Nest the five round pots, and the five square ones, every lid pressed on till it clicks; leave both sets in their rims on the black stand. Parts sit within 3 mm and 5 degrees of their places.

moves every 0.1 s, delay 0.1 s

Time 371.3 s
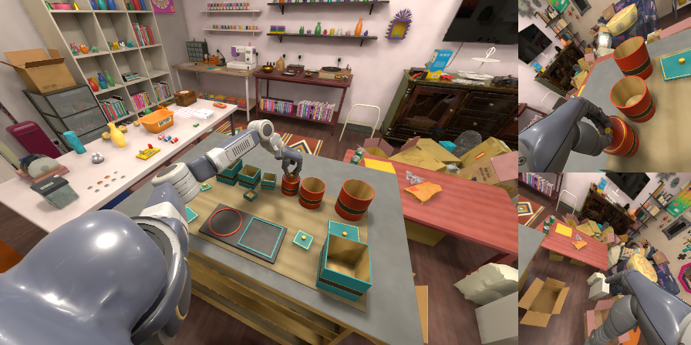C540 R657551278499600500576500565096t515488623i521606624m504606625r487607622l472604602e624557211 L530622394505600500404504472004t515463624i524443626m506446625r490457556l478458551e445584339 E536540

Lt503490497
hold
hold
L499503499
L499498499
L499490499
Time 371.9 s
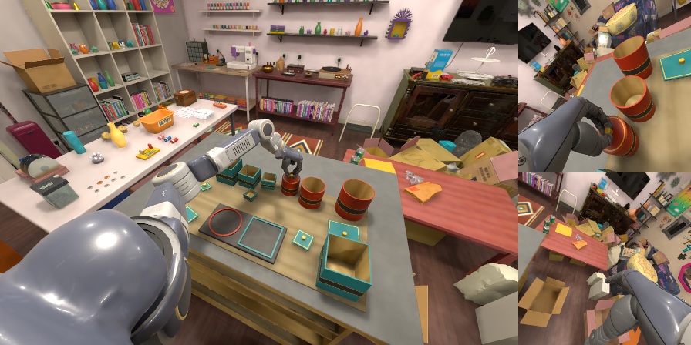C540 R657551278499600500576501565096t515488623i521606624m504606625r487607622l472604602e623556210 L530622393504600499404503472004t515463624i525443626m506446625r490457556l478458551e445584338 E536540

L499481499e499488503
L499469498
L499461498
L500457499
L500458499
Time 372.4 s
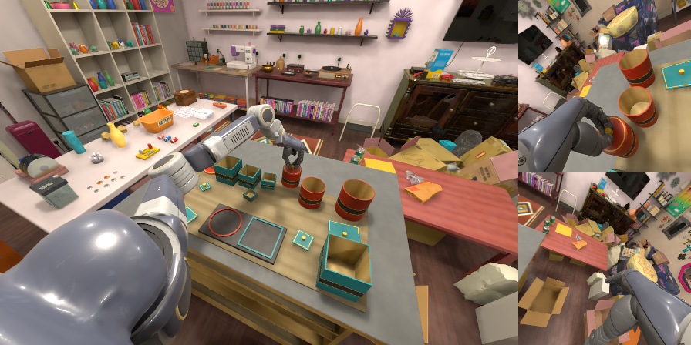C540 R657550278500600500576500565096t515488623i521606624m504606625r487607622l472604602e624556210 L530603393504600499404504472004t515463624i525443626m506446625r490457556l478458551e445575340 E536540

L502464498e505478504
L504473495
L512479488
L521484480
L529488474i497511496m500501500
